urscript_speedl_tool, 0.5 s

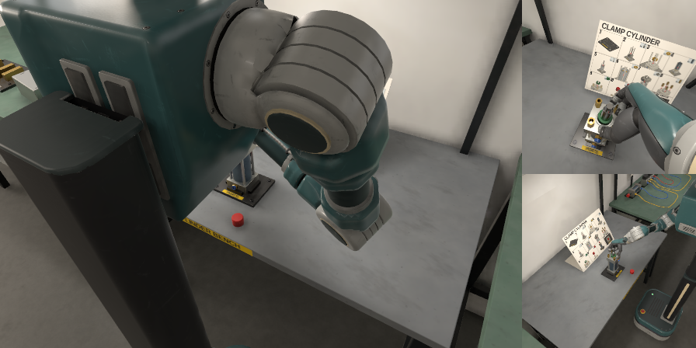R -91 582 791, -33 92 23, 59 0 81, 24, tips 15 20 124, 15 74 125, 6 44 75, -10 40 66, -21 40 59. Base. Camera 771, -4 67 74, 100 6 0

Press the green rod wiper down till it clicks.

speedl(in_tool([-0.001, 0.000, 0.002, 0.00, 0.00, 0.00]), a=5)
rq_move(212)
set_thumb([0.000, 0.010, 0.001])
set_index([0.000, -0.010, 0.000])
set_middle([0.000, 0.000, 0.000])
set_ring([0.000, 0.000, 0.000])
set_little([0.000, 0.000, 0.000])
set_base([0.000, 0.000, 0.000])
